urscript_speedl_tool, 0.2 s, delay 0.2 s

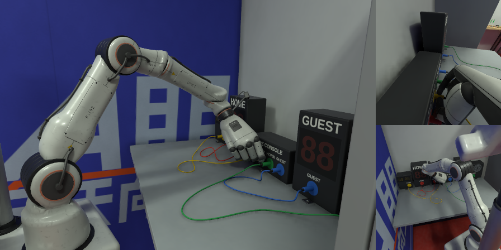R 262 330 863, 46 87 18, 17 11 -98, 0, tips 19 53 153, 26 80 157, 9 64 89, -15 61 80, -32 59 72. Base. Camera 363, 0 22 98, 100 0 0

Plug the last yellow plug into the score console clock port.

speedl(in_tool([-0.031, 0.009, -0.015, 0.00, 0.00, 0.00]), a=5)
rq_move(255)
set_thumb([0.000, 0.000, 0.000])
set_index([0.000, 0.000, 0.000])
set_middle([0.000, 0.000, 0.000])
set_ring([0.000, 0.000, 0.000])
set_little([0.000, 0.000, 0.000])
set_base([0.000, 0.000, 0.00])
